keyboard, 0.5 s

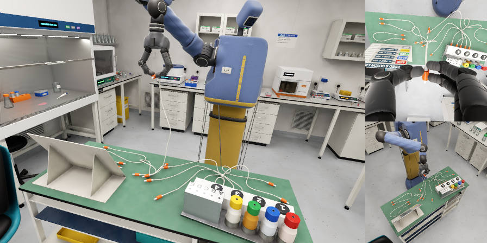R -108 152 866, -1 100 -5, 97 -1 -24, 6, tips 0 -16 159, 15 9 162, -15 15 161. Base. Camera 718, 2 38 92, 100 -6 0

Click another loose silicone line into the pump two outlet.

> d11 f2 w4 x6
